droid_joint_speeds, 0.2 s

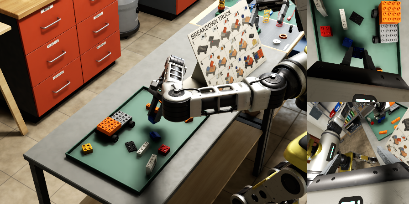R joints 69 39 -35 108 -48 89 -11, 325 -66 1171, -39 79 -48, 89 20 -40, 110. L joints 92 69 -101 112 -113 100 133, 396 408 909, 0 46 -89, 100 1 0, 30. Torso joints 390. Base. Camera -611 1185 1989, 62 -48 -62, -61 -79 -1

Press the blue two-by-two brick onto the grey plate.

[-0.01, 0.00, 0.00, 0.00, 0.00, 0.00, -0.01, 0.00, 0.13, -0.25, 0.04, -0.94, 0.15, -0.01, -0.35, 0.84, 0.003, 0.000, 0.000, 0.00]
